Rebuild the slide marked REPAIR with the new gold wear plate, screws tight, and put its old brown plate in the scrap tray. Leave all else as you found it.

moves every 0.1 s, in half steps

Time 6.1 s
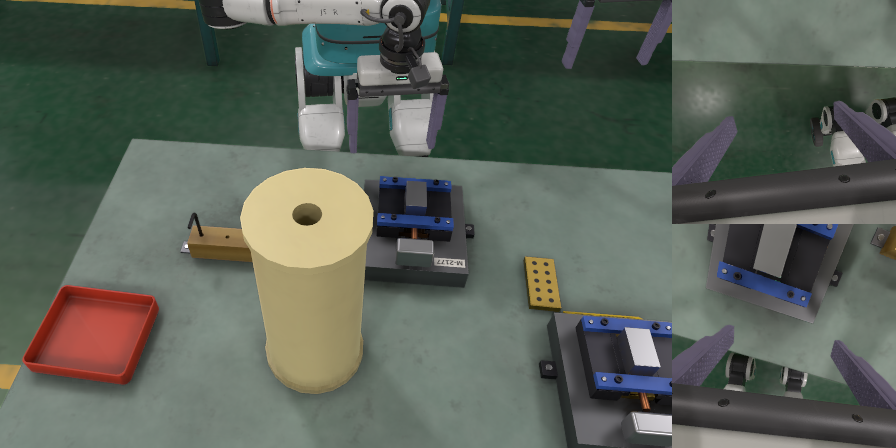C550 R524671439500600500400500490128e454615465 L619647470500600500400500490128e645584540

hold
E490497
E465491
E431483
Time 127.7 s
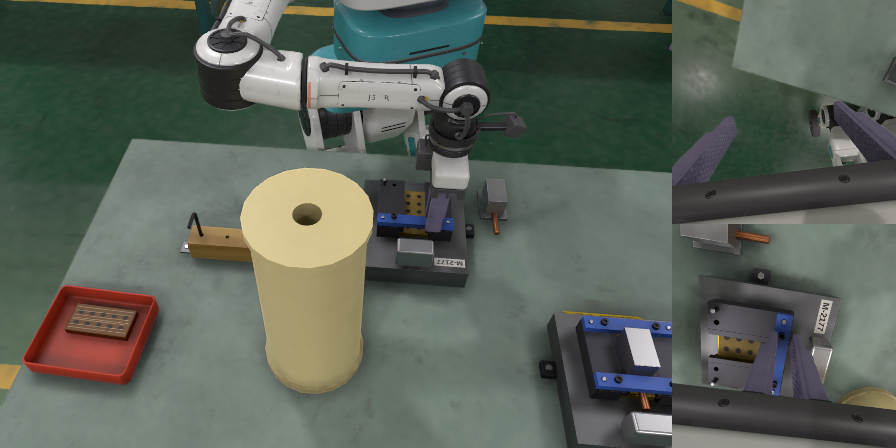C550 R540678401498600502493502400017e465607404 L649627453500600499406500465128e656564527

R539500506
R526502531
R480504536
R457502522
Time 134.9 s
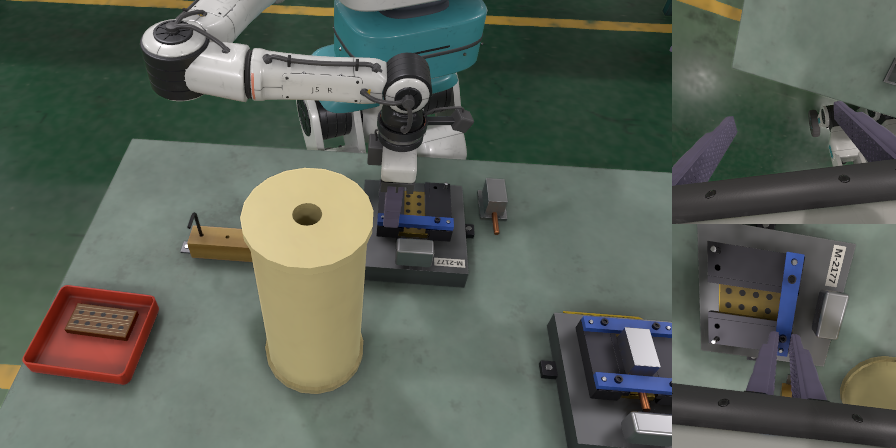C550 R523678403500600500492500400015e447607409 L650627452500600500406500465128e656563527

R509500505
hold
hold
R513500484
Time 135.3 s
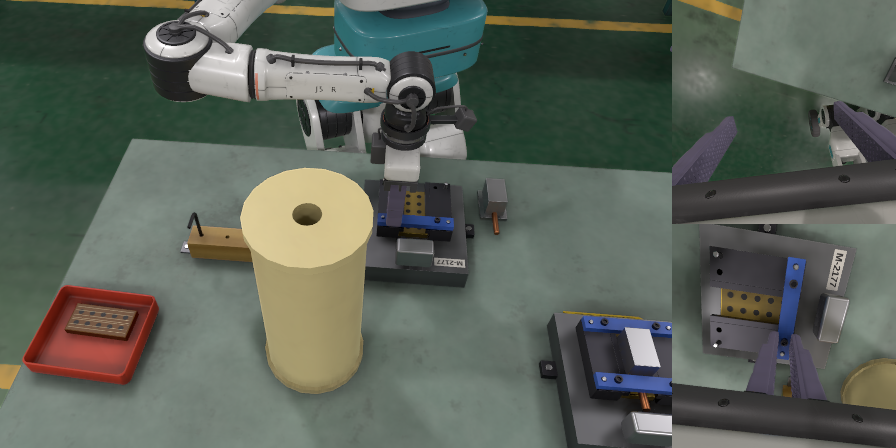C550 R523678403500600500492500400015e448607409 L650627452500600500406500465128e656564527

R524500475
R518500506e513496495
R511500532e498492501
R478504535
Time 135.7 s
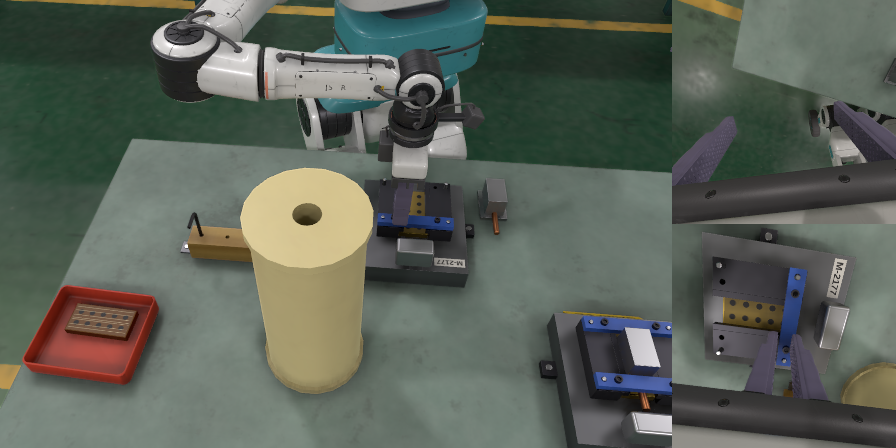C550 R526678404500600498492498400018e451606408 L650627452500600500407500464128e656564527

R457502522
R460502497
R481504469
R520502464
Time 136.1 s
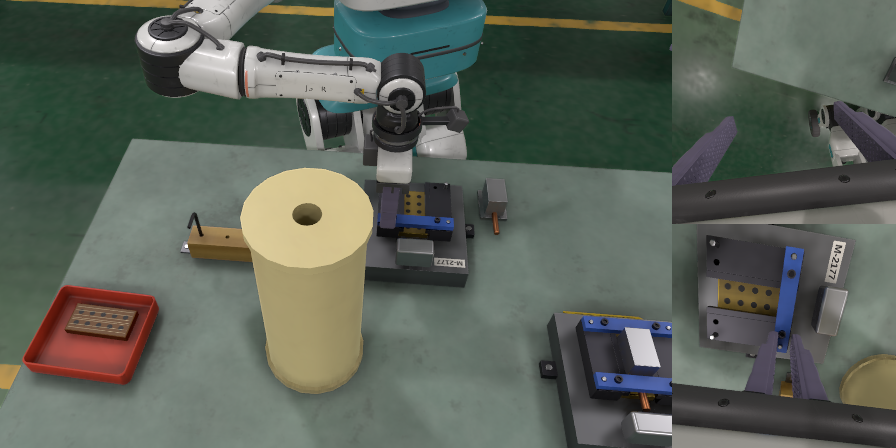C550 R521678402500600501493501400018e446607410 L649627453500600500406500465128e656564527

R544502480
R541500505
R517500532
R478502537
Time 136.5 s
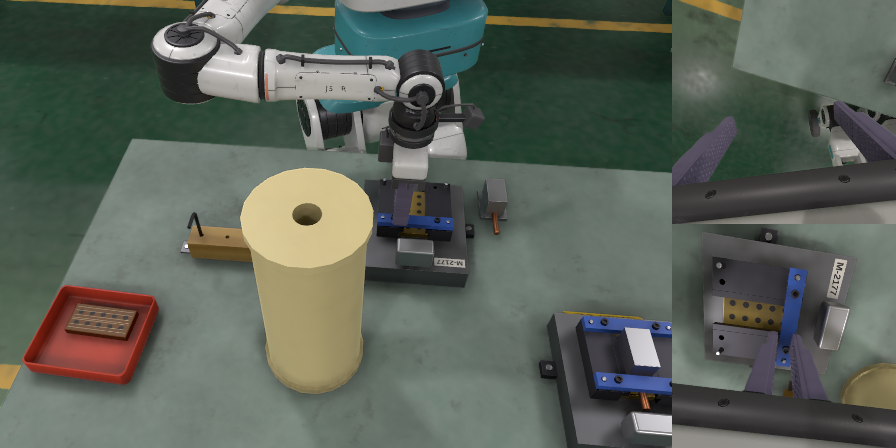C550 R526678404501600498492498400018e451607408 L650627452500600500407500464128e656564527

R457500522
R460502497
R483502468e502492499
R520502464
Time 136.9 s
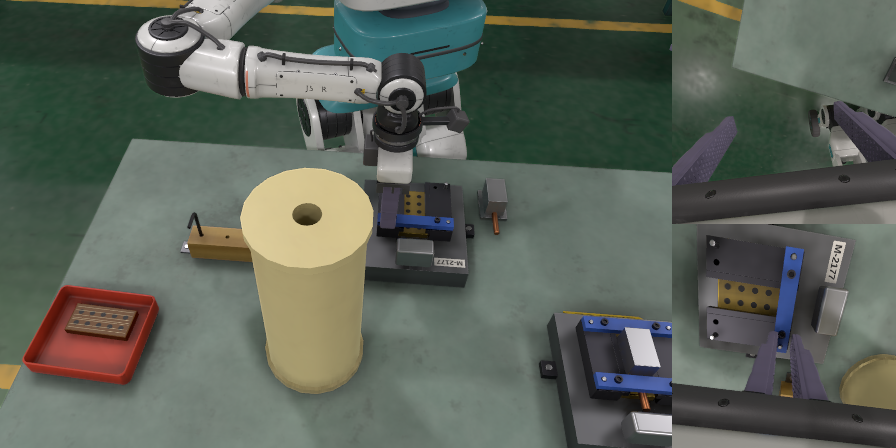C550 R521678402500600501493501400018e446607410 L649627453500600500406500465128e656564527

R544502480
R541500505
R519500531
R478502537
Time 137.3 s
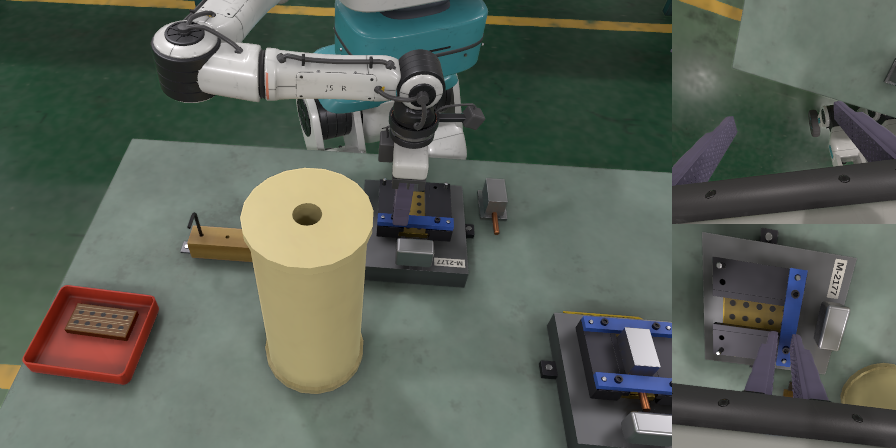C550 R526678404501600498492498400017e451606408 L650627452500600500407500464128e656564527

R455502523
R460502497
R481502469
R520500464
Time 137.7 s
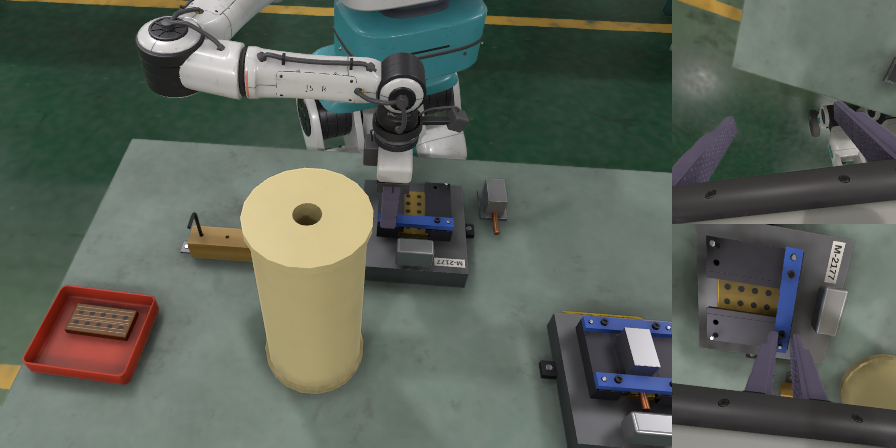C550 R521678402500600501493501400017e446607410 L650627453500600500406500465128e656564527

R542502481
R539500506
R517500532
R478502537e474496511
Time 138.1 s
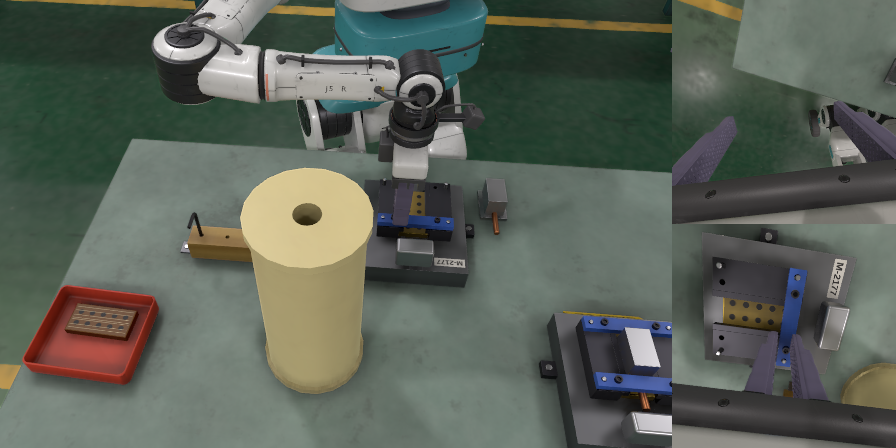C550 R526678404501600498492498400018e451607408 L650627452500600500407500464128e656564527

R455500523e456494518
R459502495e470494512
R483504470
R520500464
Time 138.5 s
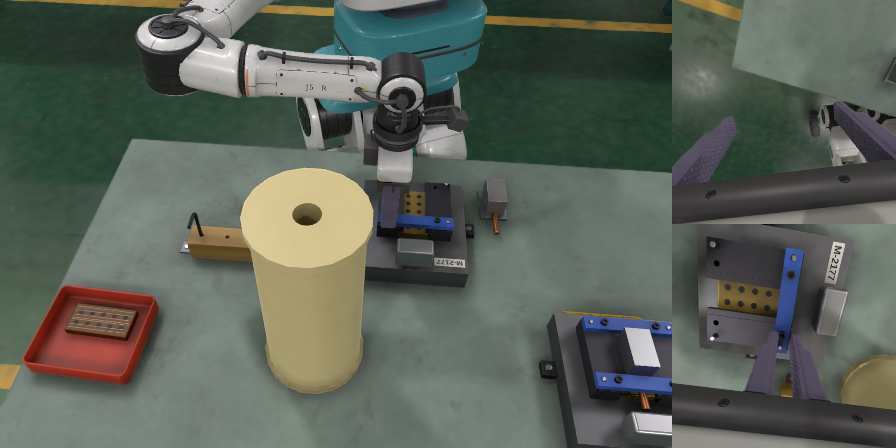C550 R521678402500600501493501400017e446606410 L650627453500600500406500465128e656564527

R541502479
R539500506
R519500531
R478502537
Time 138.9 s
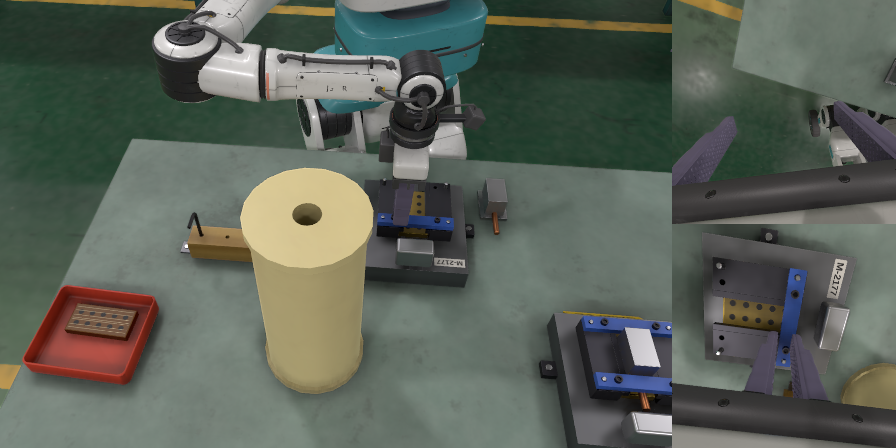C550 R526678404500600498492498400018e451606407 L650627452500600500407500464128e656564527

R455502523
R459502495
R481504469
R520502464
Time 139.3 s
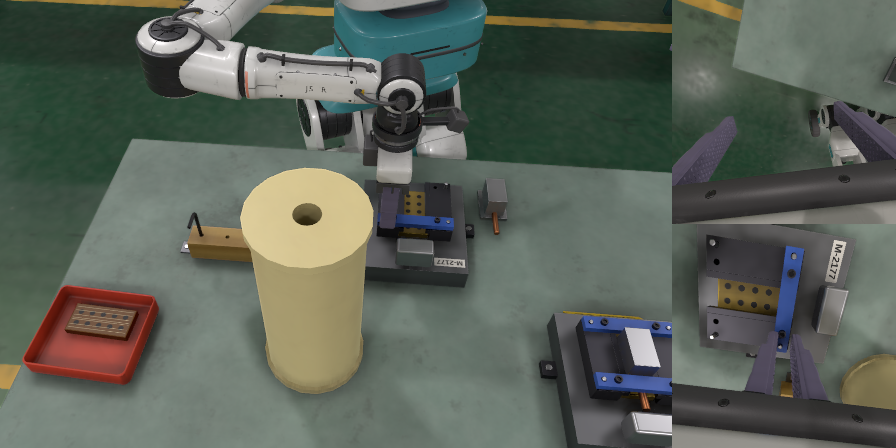C550 R521678402500600501493501400018e446607410 L649627453500600500406500465128e656564527

R544500480
R543500504
R517500532e502494499
R478502537
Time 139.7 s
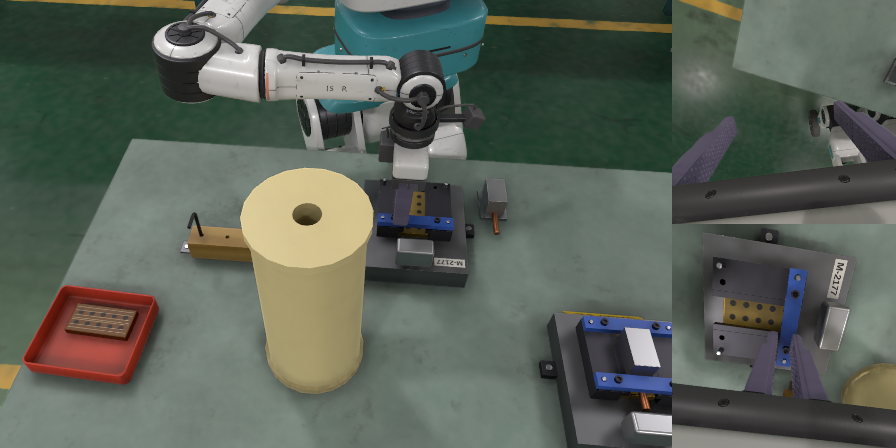C550 R526678404500600498492498400018e451607407 L650627452500600500407500464128e656564527

R455502523
R457502496
R483502468
R520500464
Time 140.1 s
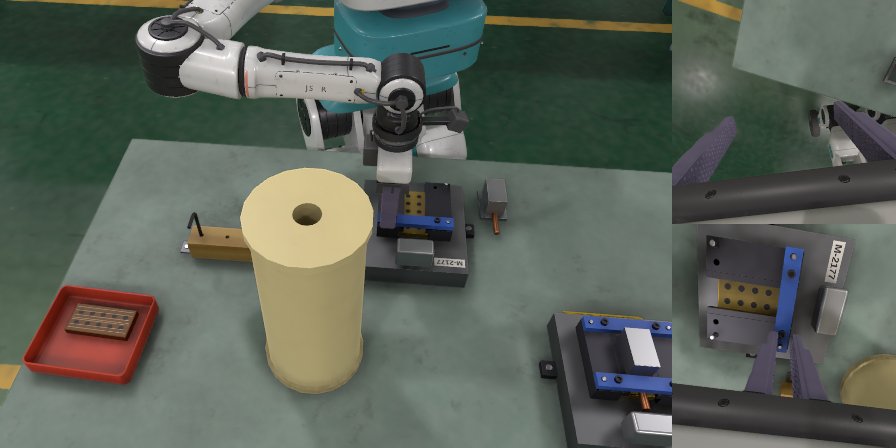C550 R521678402500600501493501400017e446607410 L650627453500600500406500465128e656564527

R544502480
R544502506
R526502531
R478502537
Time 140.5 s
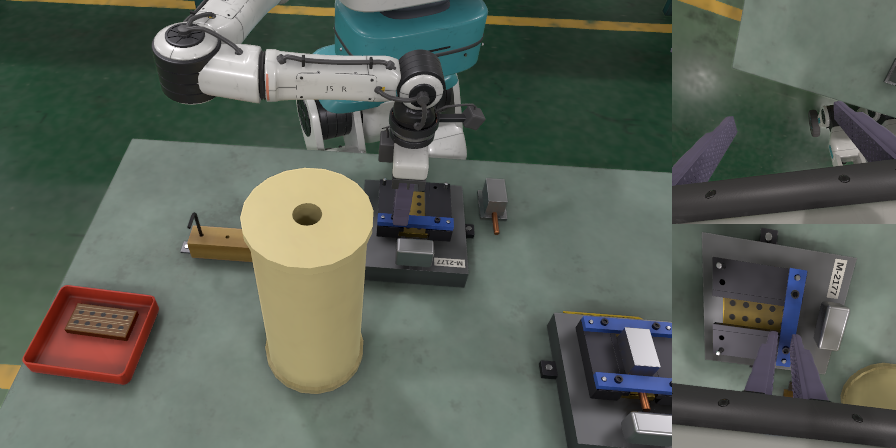C550 R526678404500600498492498400018e451607408 L650627452500600500407500464128e656564527

R455500523
R457502496e469494513
R480502472e494494502
R507500480e515500494
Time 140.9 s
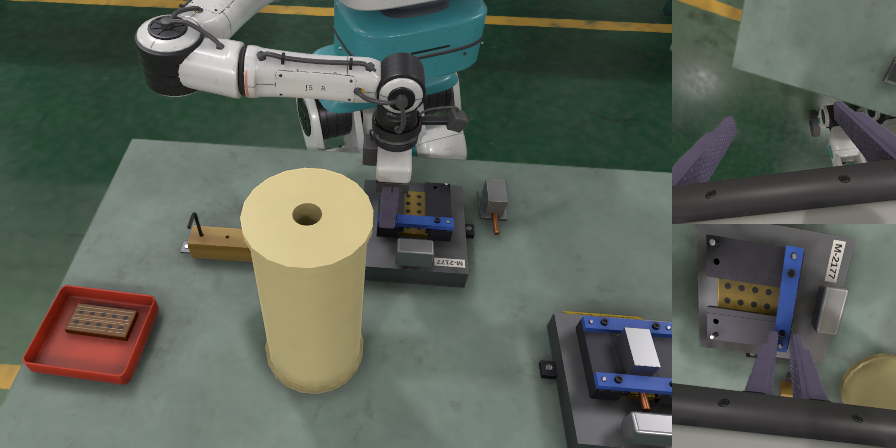C550 R520678402500600500492500400017e446606410 L650627452500600500406500465128e656563527

R519502505e522500491
R519502505
R509500505
hold
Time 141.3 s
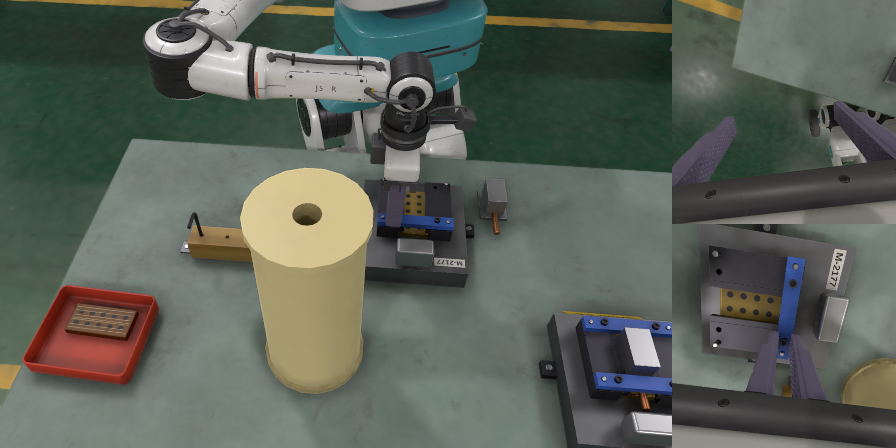C550 R523678403500600500492500400015e448606409 L650627452500600500406500465128e656564527

hold
R500482500
R503464503500504500537
R522462511500524500500
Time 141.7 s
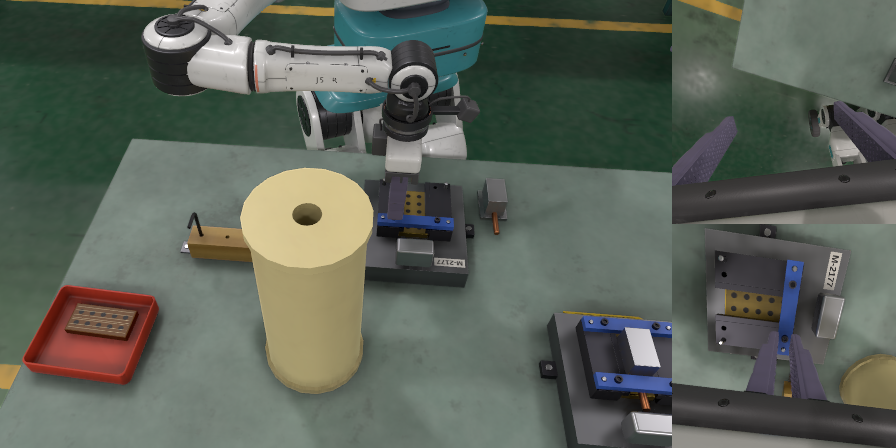C550 R524673404500600500488500401015e449605408 L650627452500600500406500465128e656563527

R546470522500546500500
R566486534500564500500
R579502539500572500500e582492479
R587510542500576500500
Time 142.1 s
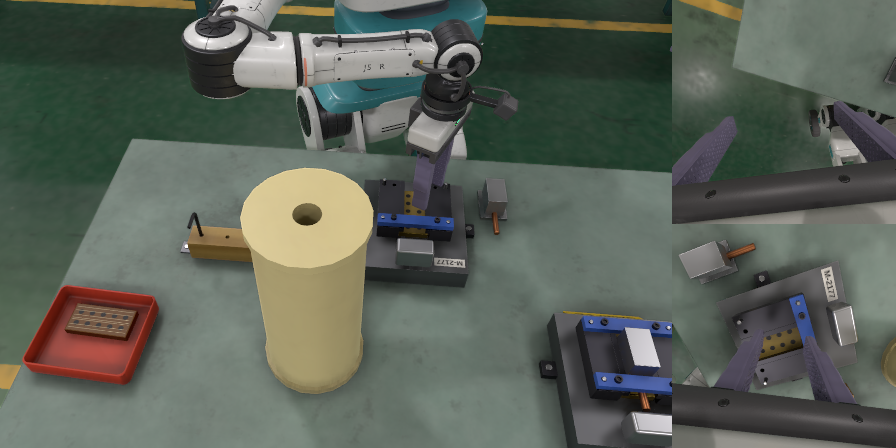C550 R540671411500600500442499418052e462603404 L650627452500600500406500465128e656564527

R587512542500578500500
R585516543502578499500
R585520543501578497500
R585522543499578498500
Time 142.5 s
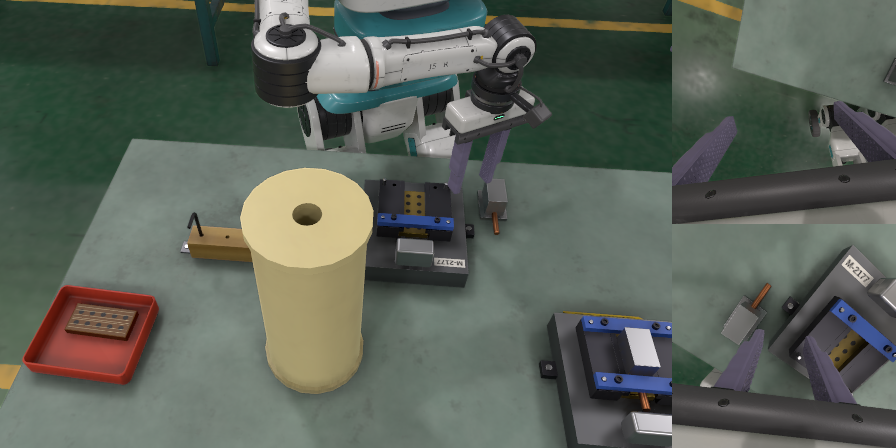C550 R559675421499600500406500465052e483605403 L650627452500600500406500465128e656564527

R581522540499574498500
R567522533499562498500
R548522523499548498500
R524514512499526498500
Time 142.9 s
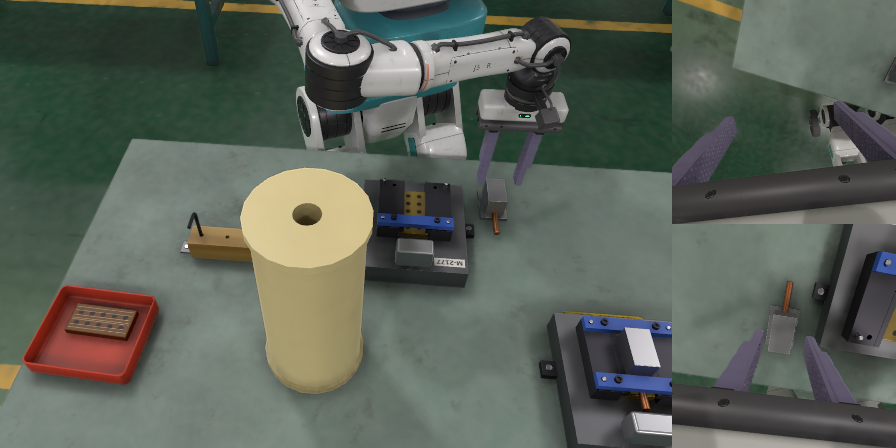C550 R572680428499600500400499507052e500608406 L650627452500600500406500465128e656564527

hold
hold
hold
hold
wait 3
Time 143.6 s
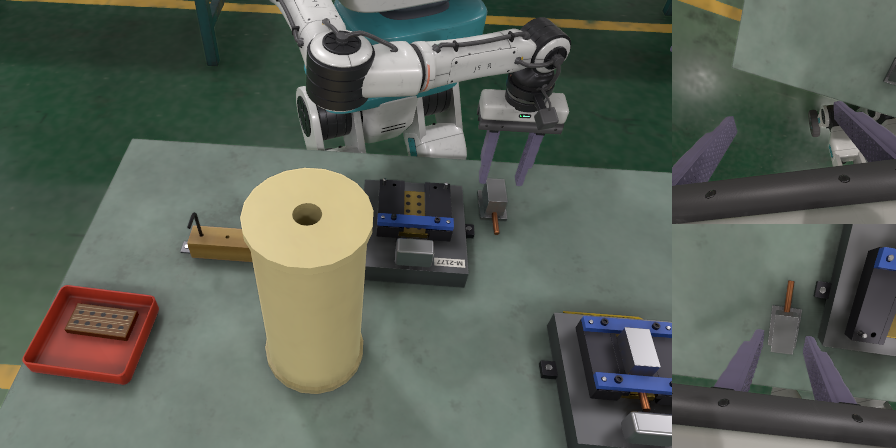C550 R572680427500600500400500508052e500609406 L650627452500600500406500465128e656564527

hold
R500518500e503502501
R500538500
R500548500
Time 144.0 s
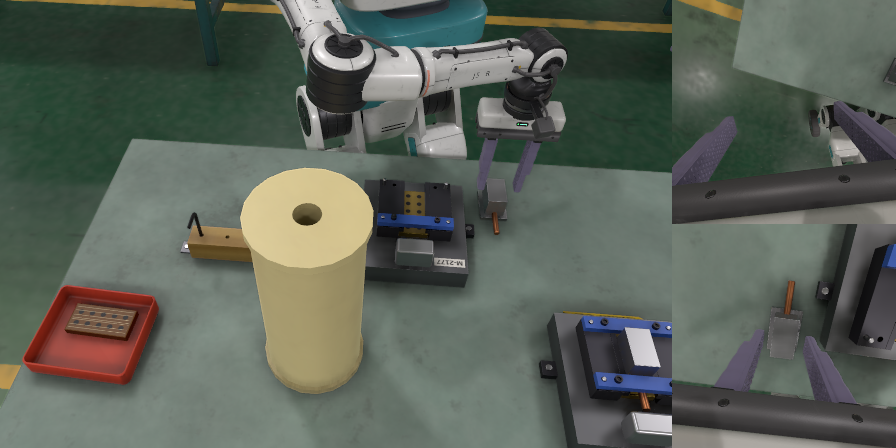C550 R572685427500600500400500508052e500610406 L650627452500600500406500465128e656563527

R500546500
R500532500
R500520500
hold
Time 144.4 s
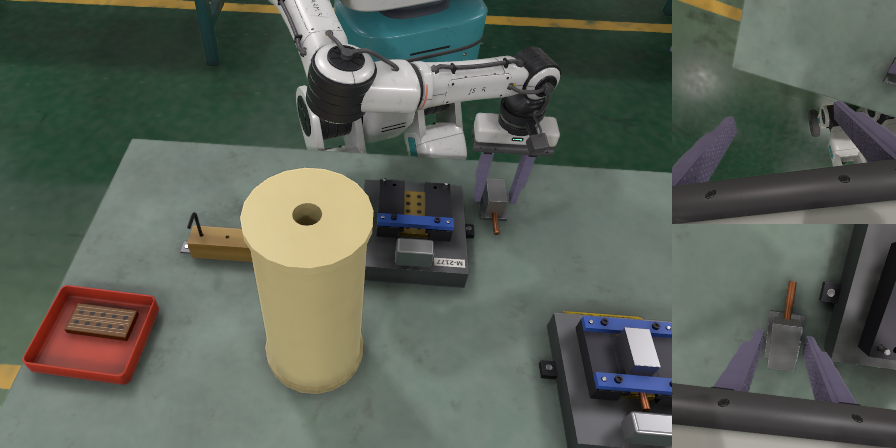C550 R572692427500600500400500508052e501614407 L650627452500600500406500465128e656564527

hold
R500500500500500500460
R500500500500500500460
R500500500500500500460
hold
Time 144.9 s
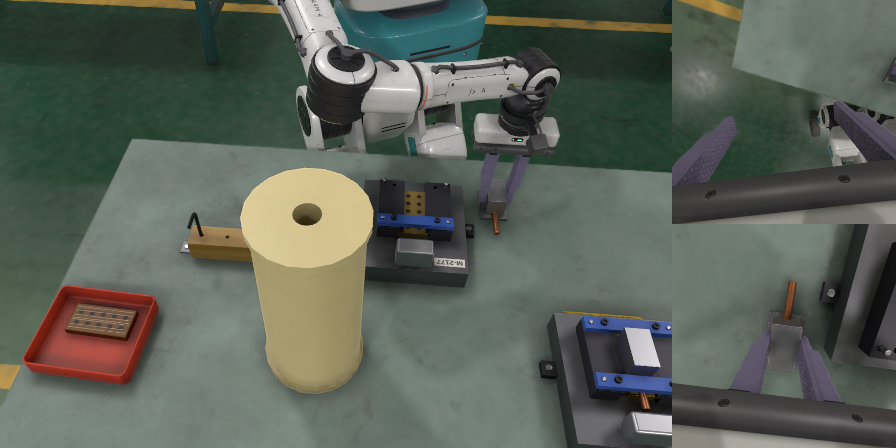C550 R572692427500600499400500508034e501614407 L650627452500600500406500465128e656564527

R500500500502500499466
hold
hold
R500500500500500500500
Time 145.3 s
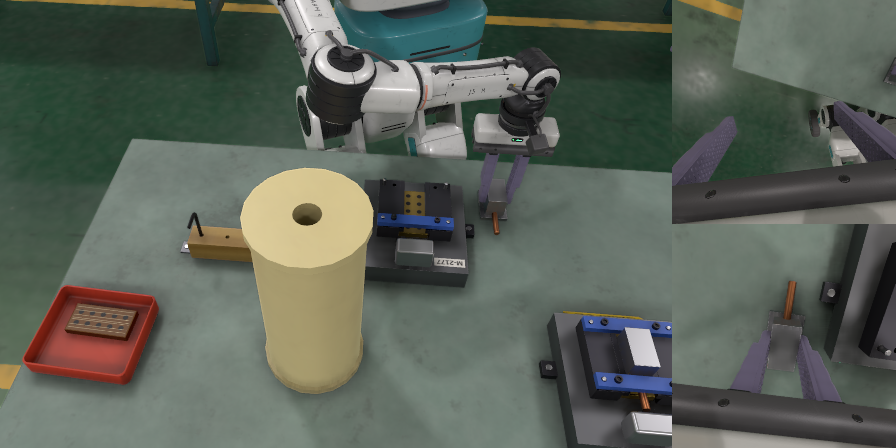C550 R572692427500600500400500508034e500614407 L650627452500600500406500465128e656564527

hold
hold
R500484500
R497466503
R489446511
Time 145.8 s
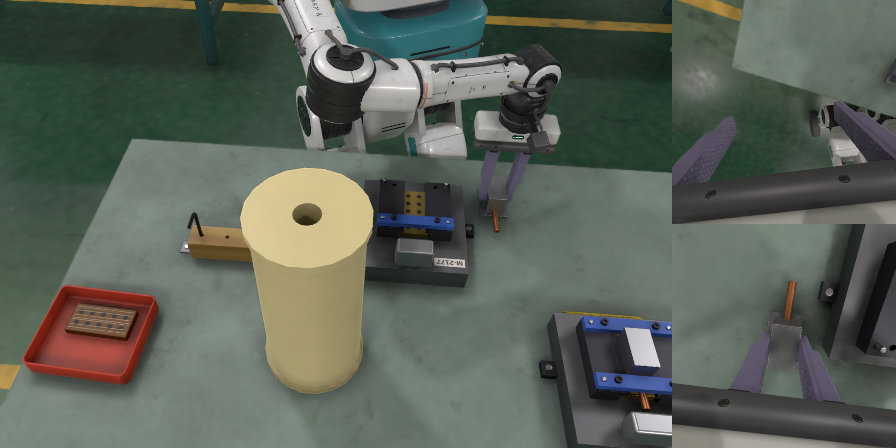C550 R572689428500600500400500508034e500613406 L650627452500600500406500465128e656564527

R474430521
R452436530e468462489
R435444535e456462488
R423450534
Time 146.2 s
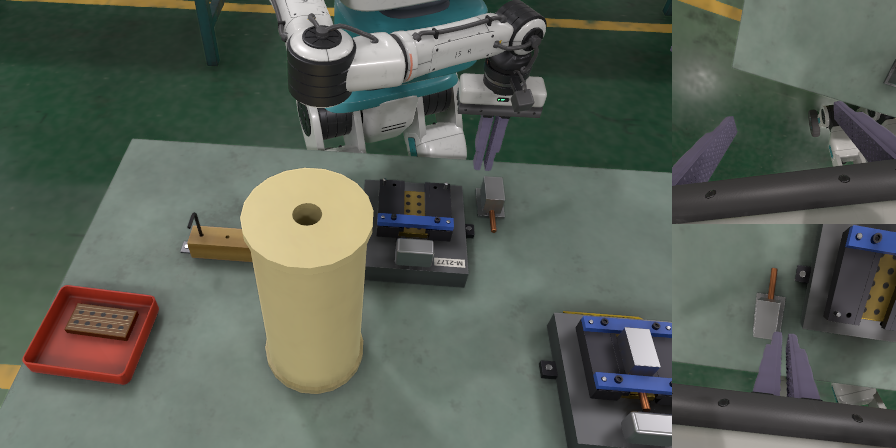C550 R562675434501600499400501508000e493605404 L650627452500600500406500465128e656563527

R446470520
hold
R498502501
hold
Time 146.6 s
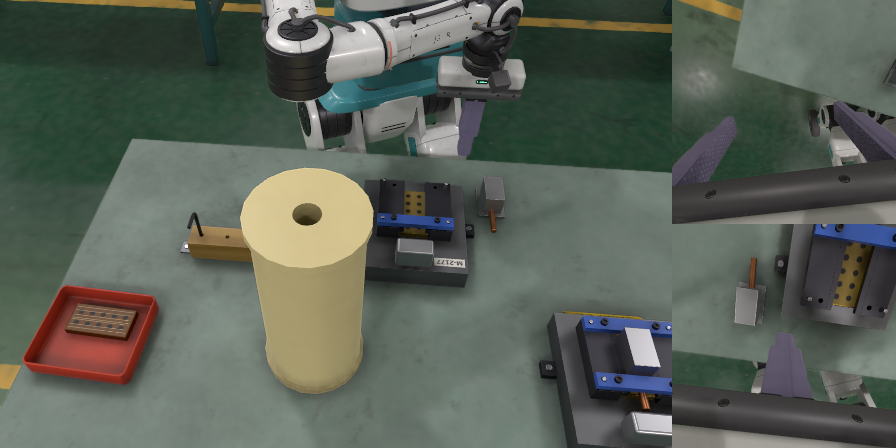C550 R555671436500600500400500508000e488603403 L650627452500600500407500465128e656564527

hold
R520510490500500500540
R541520479500500500540
R554528474500502500540
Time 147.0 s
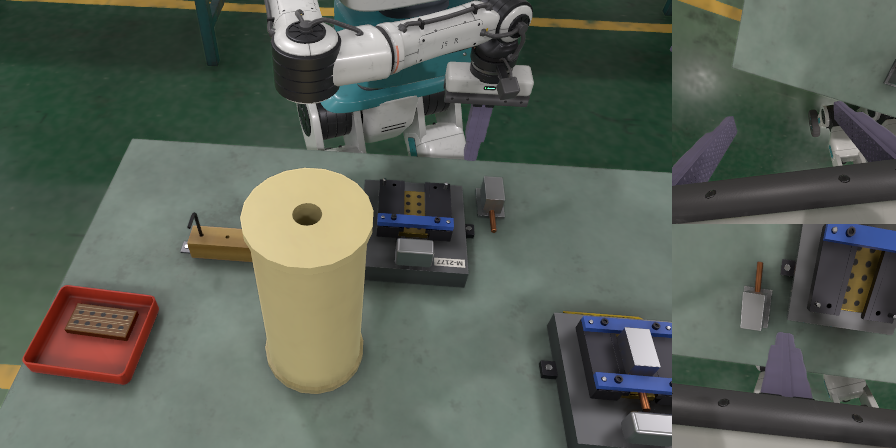C550 R560673434500600500400500508000e491604404 L650627452500600500406500465128e656563527

R558530472500502500540
R549528478500500500540
R534524484500500500535
R518514491
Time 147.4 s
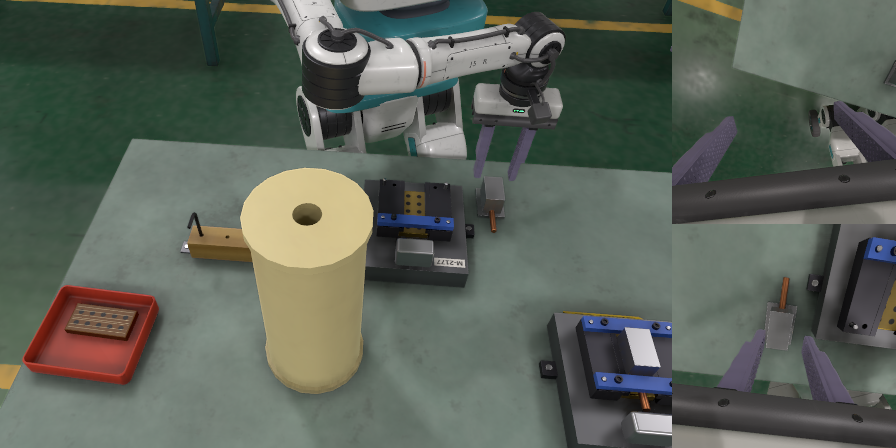C550 R570679429499600501400499509051e499608406 L650627452500600500406500465128e656563527

hold
R500500500
R500500500
R500504500
